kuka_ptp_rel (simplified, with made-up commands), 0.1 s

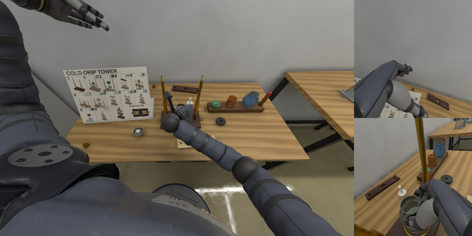R joints 43 -7 -75 90 -17 -97 137, 529 156 816, 57 48 -67, 65 -76 0, 28, tips 15 17 124, 15 75 125, 6 45 63, -10 42 56, -22 41 51. L joints 43 68 14 117 66 -98 86, 479 421 1183, 59 -49 -64, -64 -77 0, 96, tips 15 12 123, 21 -106 124, 4 -106 125, -13 -107 122, -28 -104 102. Torso joints 598. Base. Camera 120 27 1301, 56 21 -80, 35 -94 0

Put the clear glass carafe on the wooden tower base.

R: GRIP(12.8)
